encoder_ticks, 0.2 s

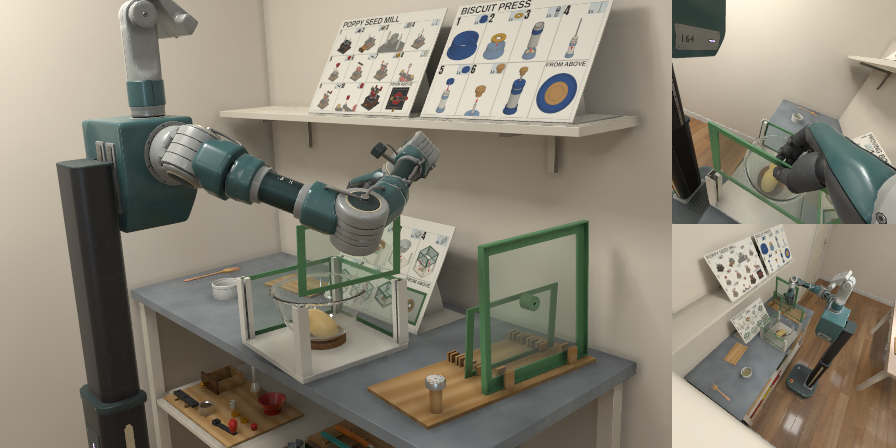R joints 51 54 -41 93 121 -96 -47, 435 -178 355, -37 18 -91, 0 98 19, 0, tips 16 38 124, 21 54 125, 4 53 125, -13 50 122, -27 54 109. Torso joints 907. Base. Camera -548 -1362 710, 60 76 -23, 77 -63 -5
2633,2663,1580,3111,3421,953,1516,0,16,38,124,21,54,125,4,53,125,-13,50,122,-27,54,109,907,0,0,2048

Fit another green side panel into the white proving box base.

2637,2670,1567,3112,3427,961,1510,0,15,46,122,21,51,124,4,51,124,-12,48,120,-27,55,109,907,0,0,2048
